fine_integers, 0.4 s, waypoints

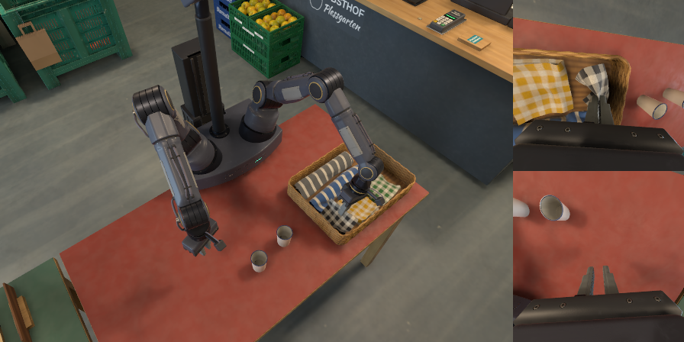R 443 -345 192, 1 0 -100, 34 -94 0, 16. L 579 159 101, 0 -32 -95, 0 -95 32, 2. Base. Camera 907 -464 1216, -48 34 -80, 59 81 -1
44296,-34517,19249,30912,5408,82,1583,57937,15893,10088,28124,-23,-22,242,0,0,0

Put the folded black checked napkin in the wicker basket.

44293,-34521,19251,30914,5408,81,1583,57853,18006,7734,27218,-44,21,366,3,5,1
